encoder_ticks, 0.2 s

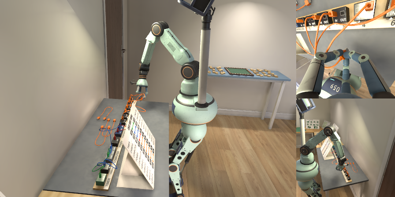R joints 31 38 120 41 39 57, 355 -113 112, 2 43 -90, -57 -74 -36, 6, tips 0 -15 146, 2 1 144, -13 9 146. Torso joints 313. Base. Camera 184 1525 843, 6 -91 -41, -100 -9 4
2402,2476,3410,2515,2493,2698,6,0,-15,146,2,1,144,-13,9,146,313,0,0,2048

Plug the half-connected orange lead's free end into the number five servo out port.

2362,2517,3301,2409,2605,2680,0,0,-10,144,-1,-1,142,-5,4,143,313,0,0,2048
